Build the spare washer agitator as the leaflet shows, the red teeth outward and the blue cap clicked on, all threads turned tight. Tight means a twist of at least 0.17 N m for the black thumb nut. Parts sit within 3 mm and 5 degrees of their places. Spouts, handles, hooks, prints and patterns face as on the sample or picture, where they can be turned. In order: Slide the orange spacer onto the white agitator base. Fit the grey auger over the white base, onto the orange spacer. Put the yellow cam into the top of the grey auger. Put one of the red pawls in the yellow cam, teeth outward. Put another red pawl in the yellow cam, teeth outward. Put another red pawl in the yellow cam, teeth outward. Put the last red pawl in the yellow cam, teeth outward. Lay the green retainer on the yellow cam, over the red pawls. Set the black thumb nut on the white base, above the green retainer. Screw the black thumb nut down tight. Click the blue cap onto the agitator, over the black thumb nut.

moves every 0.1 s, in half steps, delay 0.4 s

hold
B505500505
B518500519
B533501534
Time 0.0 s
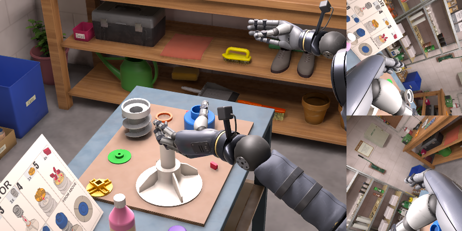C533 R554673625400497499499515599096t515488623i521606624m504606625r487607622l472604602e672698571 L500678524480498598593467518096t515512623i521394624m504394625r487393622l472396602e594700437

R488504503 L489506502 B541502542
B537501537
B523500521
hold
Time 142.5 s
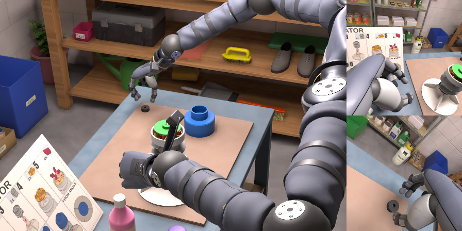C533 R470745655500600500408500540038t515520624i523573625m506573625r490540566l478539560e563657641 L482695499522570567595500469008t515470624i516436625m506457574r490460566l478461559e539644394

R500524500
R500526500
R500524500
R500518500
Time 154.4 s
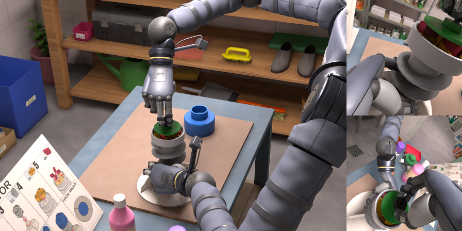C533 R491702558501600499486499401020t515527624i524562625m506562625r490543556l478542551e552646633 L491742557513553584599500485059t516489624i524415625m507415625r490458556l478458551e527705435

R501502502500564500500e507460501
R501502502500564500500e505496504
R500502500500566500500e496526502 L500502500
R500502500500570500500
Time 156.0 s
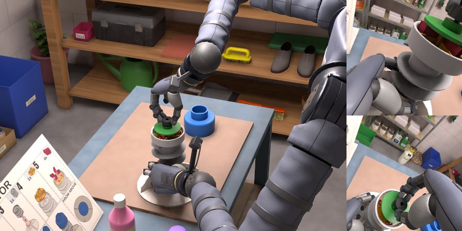C533 R491702558498600500419499559020t514526624i524561625m506562625r490543556l478542551e540639618 L491742557513553584599500485059t516489624i524415625m507415625r490458556l478458551e527705435

R500502500500472500500t500499500i500501500m500501500
R500502500500448500500t500498500i500502500m500502500
R500502500500422500500t500497500i500503500m500503500e541488557
R499502498500406500500t500496500i500504500m500504500
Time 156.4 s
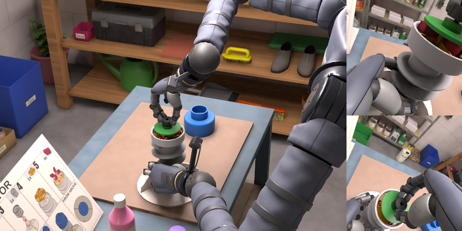C533 R491702558499600500420499560020t515527624i524562625m506562625r490543556l478542551e540639618 L491742557513553584599500485059t516489624i524415625m507415625r490458556l478458551e527705435

R500500500500398500500t500496500i500506500m500508500r500499502l500499501
R502502499500398500500t500499500i500505500r500498506l501498505e548488549
R500500500500412500500i500504500m500504500r500498504l501498504e533472528
R500500500500426500500r500498507l501499506
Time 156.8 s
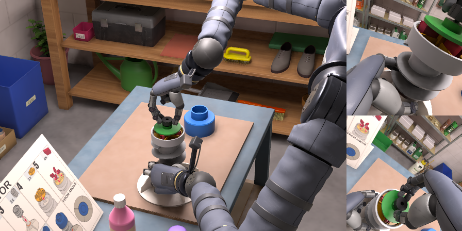C533 R491702558499600500402499519026t515524625i524565625m506564625r490543556l478542551e548637629 L491742557513553584599500485059t516489624i524415625m507415625r490458556l478458551e527705436

R497498499497432499500
R498500501498434501500r500499505l501500504
R498500501498436501500r500500502l500500502
R500502500500434500500e494568501
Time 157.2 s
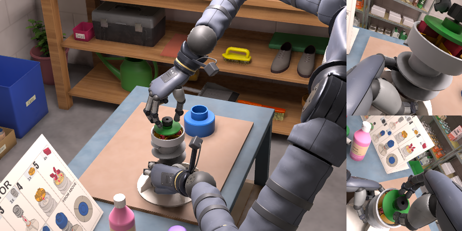C533 R491703558500600500409500458034t515522625i524570625m506571625r490541560l478540554e554634635 L491742557513553584599500485059t516489624i524415625m507415625r490458556l478458551e527705435

R499502498500426500500e485598490
R502504499502414499500
R501502502501406502500
R500500500501400502500
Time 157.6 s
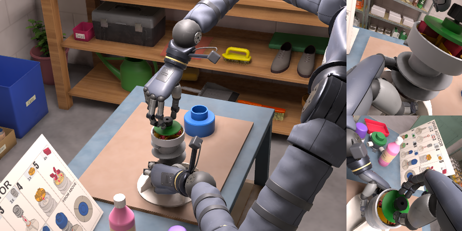C533 R491703558500600499444499417034t515522625i524571625m506571625r490540566l478539559e555640636 L491742557513553584599500485059t516489624i524415625m507415625r490458556l478458551e527705435

R502502499500396500500
R502502499500396500500e441498418
R500502500501406502500e447482421
R498500501503422501500
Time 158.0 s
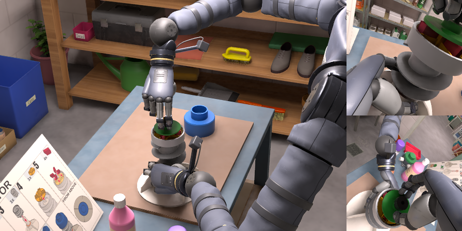C533 R491703558500600500495500400034t515522625i524571625m506571625r490540566l478539559e550652631 L491742557513553584599500485059t516489624i524415625m507415625r490458556l478458551e527705435

R498500501503446501500
R501500502503474501500
hold
R501500502
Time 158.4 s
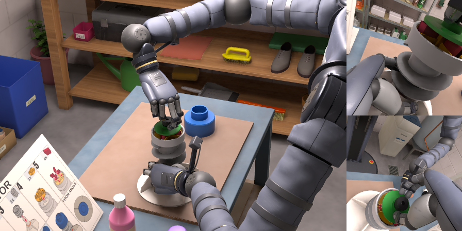C533 R491703558500600499563499422034t515522625i524571625m506571625r490540566l478539559e539652616 L491742557513553584599500485059t516489624i524415625m507415625r490458556l478458551e527705435

hold
R499500498500502500500t500506500i500496500m500495500
R500500500500504500500
R500500500500518500500t500506500i500496500m500495500
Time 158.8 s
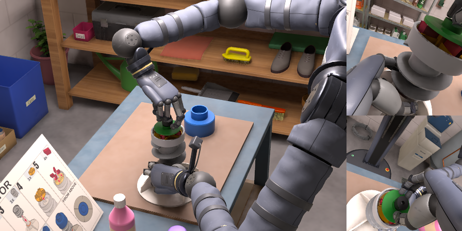C533 R492703558500600500580500440034t515522625i524571625m506571625r490540566l478539559e536652609 L491742557513553584599500485059t516489624i524415625m507415625r490458556l478458551e527705435

R500500500500540500500t500506500i500496501m500495500e515502533
R500502500500564500500t500501500i500496501m500495500
R501502502498586501500i500495500m500495500e544500576
R501500502498600501500t501500499i500495499m500500499
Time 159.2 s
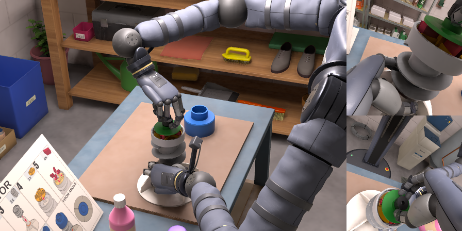C533 R491703558500600500578500438026t515526625i524568625m506567625r490540566l478539559e536652610 L491742557513553584599500485059t516489624i524415625m507415625r490458556l478458551e527705435

R499498503498604501500t502510498i499496499m500498499l501500500
R498500501498600501500t502516496i499495498m500495497r500500497l501500498e551480563
R497498499498594501500t502519495i498493498m500492497
R499498498498586501500t501517495r500500497l501500497e532444535 Le501502502
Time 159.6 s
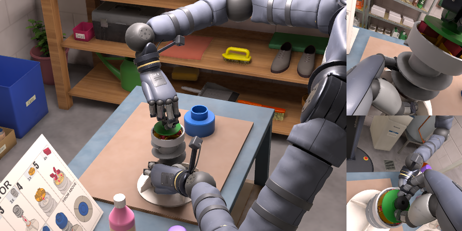C533 R491704558500600501529501404022t514526625i524563626m506563626r490540566l478539559e545652625 L491742557513553584599500485059t516489624i524415625m507415625r490458556l478458551e527705435

R499498498498576501500t501515496r500500497
R497498499498570501500t501513497i499493498m500494498l501500498
R497498499500568500500t501516496m500493498r500500497l500500498e507472505 Li497518498r500499500
R500500500500572500500t501512497i499495498m500495498l500500498e499494498
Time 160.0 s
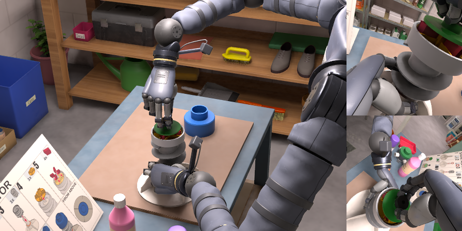C533 R491704558500600501461501408020t514529625i524563626m506563625r490540563l479539557e554645636 L491742557513553584599500485059t516489624i524415625m507415625r490458556l478458551e527705435

R497500499500576500500r500501497l500500498
R497500499500582500500t502514496i499493498m500493497l500501498
R497498499500592500500t502516495r500501498l500501498
R496498500498600501500t502517495r500501498
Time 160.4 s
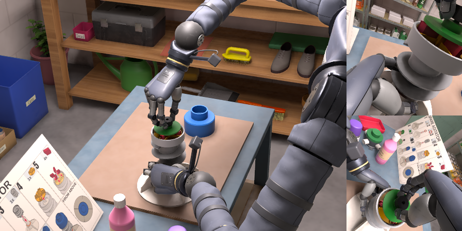C533 R491704558500600501425500434020t514529625i524563626m506563626r490540560l479540555e556638637 L491742557513553584599500485059t516489624i524415625m507415625r490457556l478458551e527705435

R496498502500604500500i498493498l500501499e447510442
R498498501500598500500m499493497r499501499l500501499e446504431 Le500500500
R498500501503582501500r499501499
R498498501503560501500
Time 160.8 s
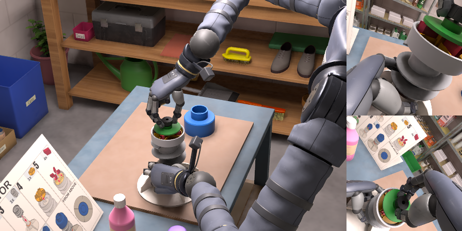C533 R491704558500600500400500500019t514529625i525563625m507563625r490541557l479541552e550641631 L491742557513553584599500485059t516489624i523415625m506415625r490457556l478458551e527705435

R496498502502532499500
hold
hold
Rt503514496i499494498r500501500
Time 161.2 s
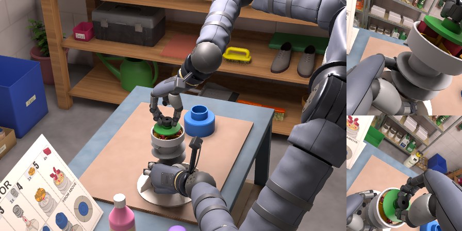C533 R491704558499600500417499555019t513529625i524563626m506563625r490542556l478542551e541643619 L491742557513553584599500485059t516489624i523415625m506415625r490457556l478458551e527705435

R499498503500492500500t501506499i500498499m500497499
R499498503500472500500t500499500i500501500m500501500r500499500
R498498501499448498500t500498500i500502500m500502500r500499500e526486536
R498500501501424497500t499498500i500503500m500504500 Le500500500
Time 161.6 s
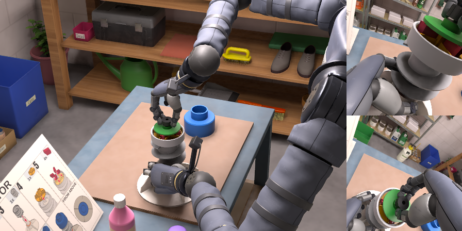C533 R491704558499600500419500559019t513529625i524563626m506563625r490542556l478542551e540643618 L491742557513553584599500485059t516489624i523415625m506415625r490457556l478458551e527705435

R498500501502406499500t499497500i500505500m500504500
R501500502500398500500t500495499i500507500m500506500r500500503l500500502
R503504501499398498500t501496499r500499503l500499503e551490554
R501502502499408498500t502498499r500499507l501497504e536474533
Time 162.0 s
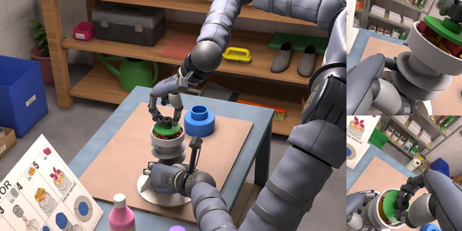C533 R491703558500600500404500528025t514525625i524565625m506565625r490541556l478542551e545640625 L491742557513553584599500485059t516489624i523415625m506415625r490457556l478458551e527705435

R498500501498420501500t501500500m501501500l501498505
R499498498498428501500t501501500l500500503
R500500500497432499500r500500502l500500503
R498500501497432499500t500501500r500500502e498522501
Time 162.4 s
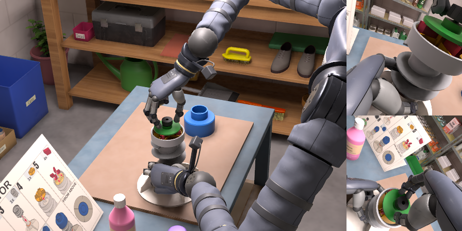C533 R491704558500600501407501465035t514521624i524571625m506571625r490541559l478541553e553639634 L491742557513553584599500485059t516489624i523415625m506415625r490457556l478458551e527705435

R498500501500432500500r500500502
R500502500500424500500l501500501
R502502499500414500500r500500501
R502500499500406500500e458538454
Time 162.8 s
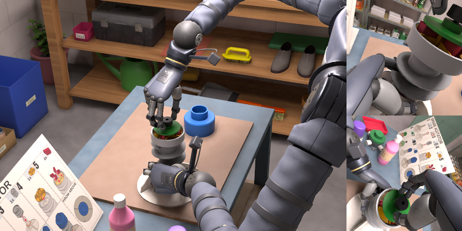C533 R491704558500600500437500422035t515521624i524572625m507571625r490540564l478539558e555637637 L491742557513553584599500485059t516489624i523415625m506415625r490457556l478458551e527705435

R499500498500400500500
R499500498500396500500e442510424
R502502499500396500500
R500498500501408502500
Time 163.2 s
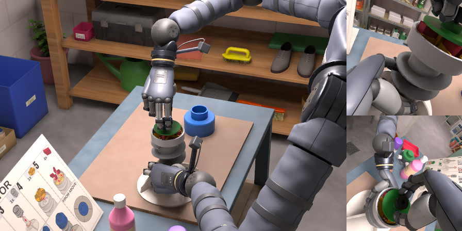C533 R491704558500600500499500400035t515522624i524572625m507571625r490540566l479539559e549648631 L491742557513553584599500485059t516489624i523415625m506415625r490457556l478458551e527705435

R501500502503426501500 Lt500468493i499517498
R501500502503454501500e478488458
R498500501502480499500
hold
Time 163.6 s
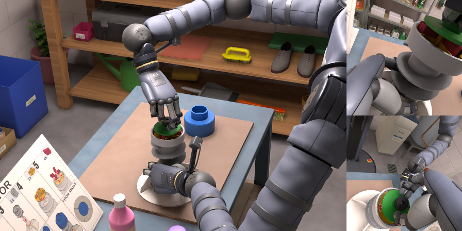C533 R491703558500600499566499425035t515522624i524572625m507571625r490540566l479539559e538650615 L491742557513553584599500485059t516489624i523415625m506415625r490457556l478458551e527705435

hold
R501500502501502502500t500501500i500498500m500498500
R501500502501508502500t500504500i500495500m500495500
R500500500500530500500i500495500
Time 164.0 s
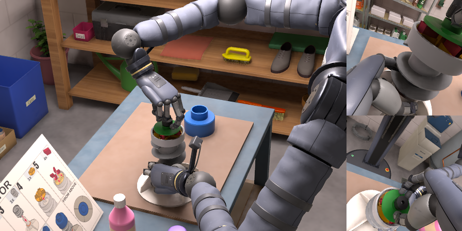C533 R491703558500600500580500440035t515522624i524572625m507571625r490540566l479539559e535649609 L491742557513553584599500485059t516489624i524415625m506415625r490457556l478458551e527705435

R500500500500552500500t500504500i500495500m500495500
R499500503500576500500t500503500i500495500m500495500
R499502503498594501500t500503500i500495500m500495500e553496583
R499500503498602501500t500504500i500499500m500499500
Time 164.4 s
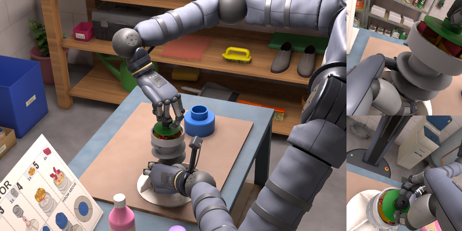C533 R491703558500600500574500433028t515525624i524568625m507567625r490540566l479539559e536649611 L491742557513553584599500485059t516489624i524415625m506415625r490457556l478458551e527705435

R499500503498602501500t500502499i499498499m500498499
R498500501498598501500t501507498i499495498m499495497r500500498l500500499e552466561
R498500501499592503500t502512497i498492498m499492497r500500497l500500497e540444542
R498500501499580503500t502513497l501500497e525432521
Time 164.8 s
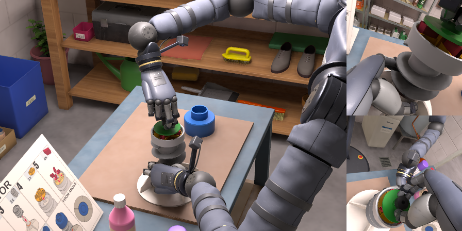C533 R491704558500600501520501402022t515527624i524565626m507564626r490540566l479539559e546649627 L491742557513553584599500485059t515489624i524415625m506415625r490457556l478458551e527705435

R498498501498570501500i499492498r500500497
R498498501499564498500r500500497l501501498
R500500500499562498500t500513497l500500498e503468496
R500500500500564500500r500500497l500500498e503510505
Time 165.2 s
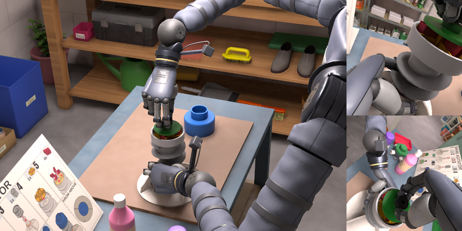C533 R491704558499600500461500408020t515528624i524564625m506563625r490540564l479539557e553642635 L491742557513553584599500485059t515489624i524415625m506415625r490457556l478458551e527705435

R501500502500568500500l500500498e497530504
R499500503500574500500
R498500501500584500500r500501497l500501498
R498500501501594502500
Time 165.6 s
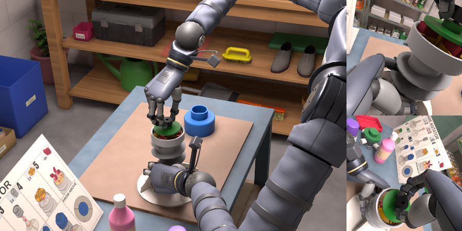C533 R491704558500600500423500436020t515528624i524563625m506563625r490540561l479540555e555631635 L491742557513553584599500485059t515489624i524415625m506415625r490457556l478458551e527705435

R498500501501602502500e448510444
R498500501500600500500
R498500501500586500500r500501499l500501499e454506438
R501500502500566500500
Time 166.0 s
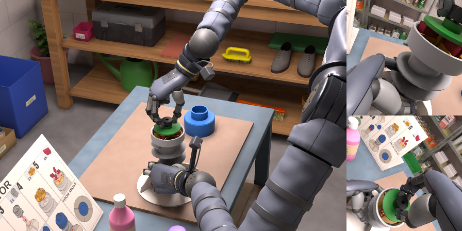C533 R491704558500600500401500488020t515529624i524563625m506563625r490541558l479540552e552636633 L491742557513553584599500485059t515489624i524415625m506415625r490457556l478458551e527705435

R499500503502536499500
R499500503502512499500t502513496r499502499
hold
R499500503500500500500
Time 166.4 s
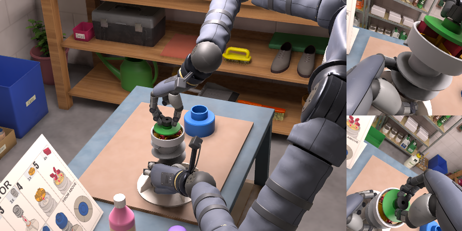C533 R491704558499600500414499551020t514528624i524563625m506562625r490541557l478541551e542639621 L491742557513553584599500485059t515489624i524415625m506415625r490457556l478458551e527705436

Rt501510498i499495499m500496499
R498500501500498500500t500503500i500499500m500499500r500499500
R501500502500490500500t500499500i500501500m500501500
R501500502500470500500t500498500i500503500m500503500
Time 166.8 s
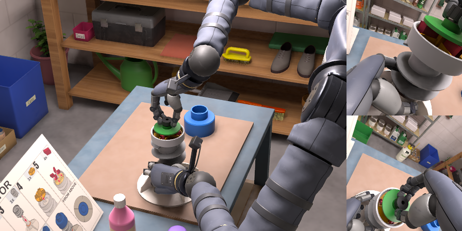C533 R491704558499600500420499560020t514528624i524563625m506562625r490543556l478541551e540639617 L491742557513553584599500485059t515489624i524415625m507415625r490457556l478458551e527705436

R498500501499446498500t500497500i500504500m500504500e528486540
R500500500499420498500t500496500i500505500m500506500
R500500500500404500500t500496500i500506500m500506500r500499502l500499501
R500500500500398500500t500498500m500505500r500498506l501498505e553492562
R502500499500398500500i499502500r500499505e547476547
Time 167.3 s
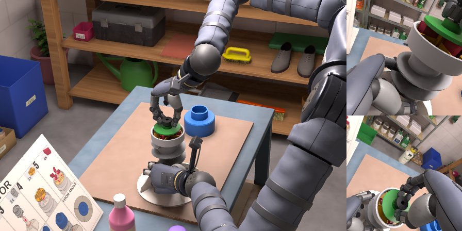C533 R491704558499600500414499552023t515525625i524564626m506563625r490542556l478541551e541639620 L491742557513553584599500485059t515489624i524415625m507415625r490457556l478458551e527705436

R500500500498412501500e532470526
R499500498497426499500r500501504l500500502
R497498499497432499500l500500502
R500498500498434501500r500500502
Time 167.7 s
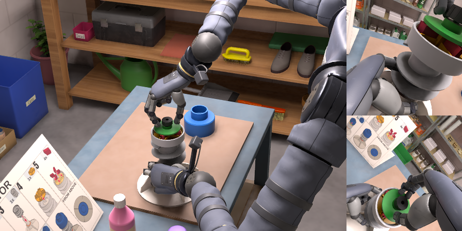C533 R491704558500600501401500489034t514522625i524571626m506570625r490541558l478540552e551637632 L491742557513553584599500485059t515489624i524415625m506415625r490457556l478458551e527705435

R500498500499436503500t501501500r500500502l500500502e502542508
R500500500500438500500e495574503
R500502500502428499500r500499501e485594490
R500502500500414500500r500499501l501500501
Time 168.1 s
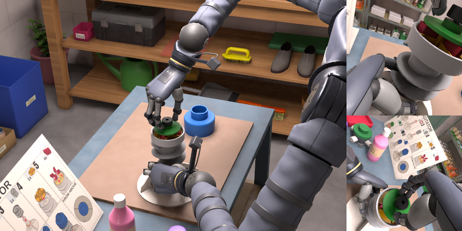C533 R491704558500600500423501436035t514521625i524571626m506572625r490541564l478539557e555633636 L491742557513553584599500485059t515489624i524415625m506415625r490457556l478458551e527705435

R500502500500404500500
R501500497500400500500
R501500497500398500500
R500500500501396502500e442498420
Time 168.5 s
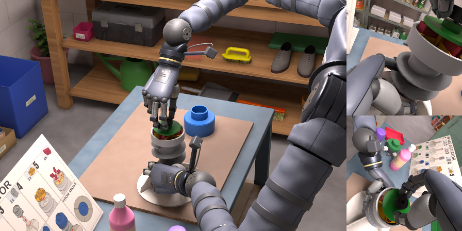C533 R491703558500600501462501408034t515522625i524571626m506572625r490541565l478539559e554646636 L491742557513553584599500485059t515489624i524415625m506415625r490457556l478458551e527705435

R500500500503404501500e446484418
R500500500503420501500
R500500500502446499500e478486453
R501500502502476499500
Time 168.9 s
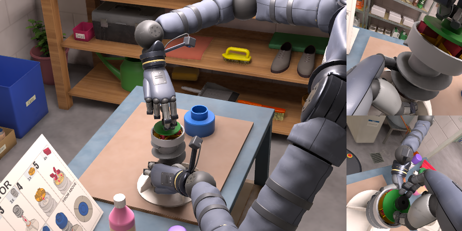C533 R491704558500600499541499409034t515522625i524571626m506572625r490540566l479539559e542653620 L491742557513553584599500485059t515489624i524415625m506415625r490457556l478458551e527705435

R499500503
hold
hold
hold
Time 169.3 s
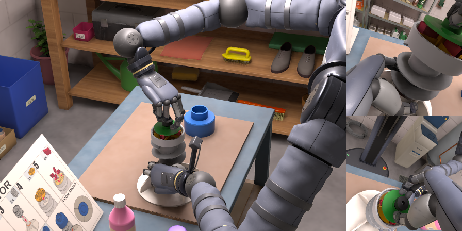C533 R491704558500600499579500438034t515522625i524571626m506572625r490540566l479539559e536651610 L491742557513553584599500485059t515489624i524415625m506415625r490457556l478458551e527705435

R500500500501502502500t500505500i500495500m500496500
R500500500501508502500m500495500
R500500500500528500500t500505500i500494500m500495500
R500500500500552500500t500505500i500494500m500495500
R499500503500576500500t500500499i500494500m500495500e541500569
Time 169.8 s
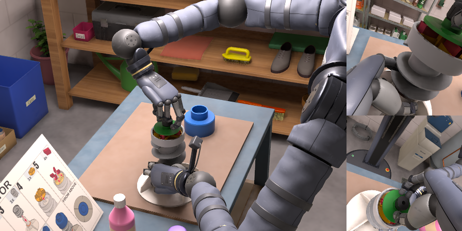C533 R491704558500600500580500440034t515522625i524571626m506571625r490540566l479539559e536651609 L491742557513553584599500485059t515489624i524415625m506415625r490457556l478458551e527705435

R501500502498594501500i500499500m500495500
R500500500498602501500t500503499i500497499m500499499
R498500501498604501500t501509499i499495498m500497498r500500499l500500499e560484575
R498500501498598501500t501514497i499493498m500495497r500500497l500500497
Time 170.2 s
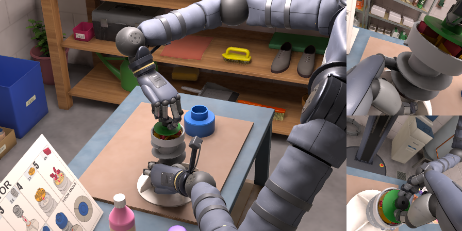C533 R491704558500600501566501425024t515527625i524565626m506566625r490540566l479539559e538652614 L491742557513553584599500485059t515489624i524415625m506415625r490457556l478458551e527705435

R498500501498590501500t502515496i498491497m500493497e538450543
R498500501498582501500t501514496r500500497
R497500499498574501500r500500497l501501498e515440512
R497498499498568501500l501501498
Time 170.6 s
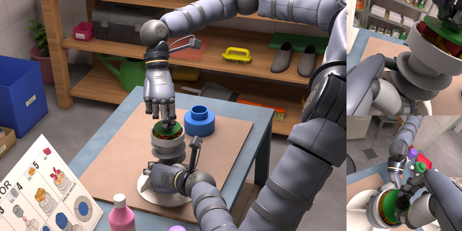C533 R491704558500600501491501400021t515528624i524563626m506564625r490540566l479539559e552648633 L491742557513553584599500485059t515489624i524415625m506415625r490457556l478458551e527705435

R498500501500568500500r500500497l501501498e503484501
R498500501500572500500r500500497l500500498
R498500501500576500500
R496500502500584500500r500501497l500500498
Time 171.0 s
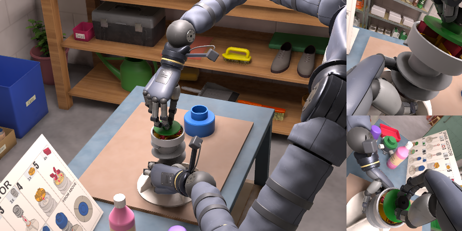C533 R491704558500600500443500418019t515529624i524563625m506563625r490540562l479540556e555639637 L491742557513553584599500485059t515489624i524415625m506415625r490457556l478458551e527705436

R496500502500594500500
R496500502499602503500
R496500502501604502500m500494498r500501499l500501499e444506432
R497500504500592500500
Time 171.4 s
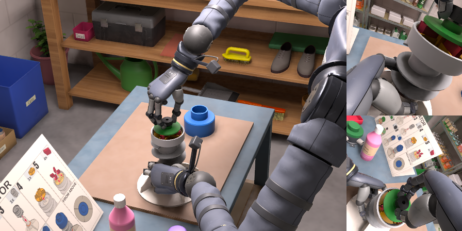C533 R491704558500600501410500457019t515529624i524563625m506564625r490540559l479540553e554637636 L491742557513553584599500485059t515489624i524415625m506415625r490457556l478458551e527705435

R499498503500576500500
R499498503500548500500t502515496r499501499
R499500503502520499500
hold
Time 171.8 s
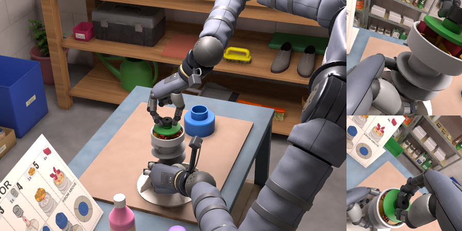C533 R491704558500600500404500527020t515528624i524562625m506563625r490541557l479541552e545640626 L491742557513553584599500485059t515489624i524415625m506415625r490457556l478458551e527705435

hold
R499500503500498500500t501510498i499495499m500497499
R499500503500492500500t500502500i500499500m500499500
R499500503499472498500t500499500i500501500m500501500
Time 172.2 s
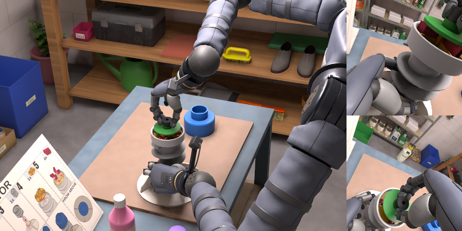C533 R491704558499600500420499560020t515528624i524562625m506563625r490542556l478541551e540642618 L491742557513553584599500485059t515489624i524415625m507415625r490457556l478458551e526705435

R498500501499448498500t500498500i500502500m500503500e525486539 Lt501468493
R500500500500422500500t499497500i500504500m500504500 Le505496502
R501502502500404500500t499496500i500507500m500506500r500500501l500500501
R503502501500396500500t500496500i500506500m500505500r500500503e555492562
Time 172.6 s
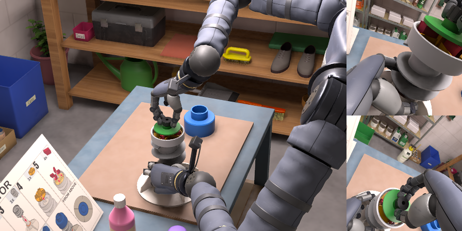C533 R491704558500600500415499553022t515526625i524563626m506563625r490542556l478541551e541642620 L491742557513553584599500485059t515489624i524415625m507415625r490457556l478458551e526705435

R500498500500398500500t500498500i500504500m500504500r500499504l501498505
R502500499499408498500i500502500r500498507l500499503e535472532
R501500497497422499500t500501500r500499505l501497504
R499498498498430501500l501498503
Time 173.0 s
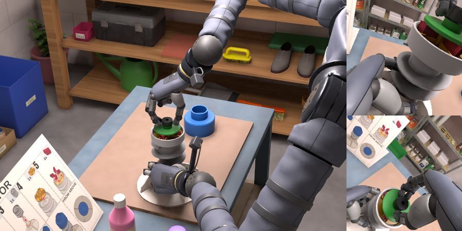C533 R491704558500600501400500492032t515522625i524569626m506569625r490542557l478541552e550639632 L491742557513553584599500485059t516489624i524415625m507415625r490457556l478458551e527705435

R498498501498432501500r500500502l501499503
R498498501498434501500r500500502
R499500498498434501500r500500502e496560502
R500500500500428500500l500501501
